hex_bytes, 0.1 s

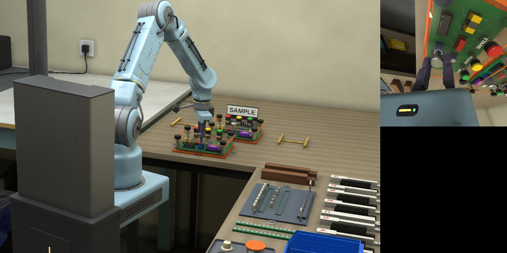R 64 698 2189, 0 100 -1, -22 1 98, 24. Base. Camera 775, 1 30 96, 100 -4 0

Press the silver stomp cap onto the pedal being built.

7FE7F98008027F87FEFFF800800800
